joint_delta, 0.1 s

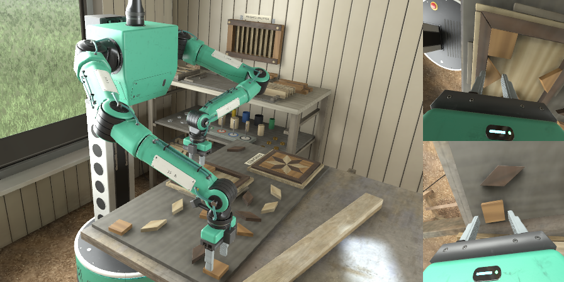R joints 74 33 -98 43 93 -69 9, 749 -412 781, 0 0 -100, -2 100 0, 66. L joints 73 18 -110 115 63 -75 13, 377 5 786, 0 0 -100, 100 0 0, 37. Torso joints 661. Base. Camera 1193 -1166 1511, -50 78 -39, 83 56 5

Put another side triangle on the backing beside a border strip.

L498499499498498501499495 B500500500
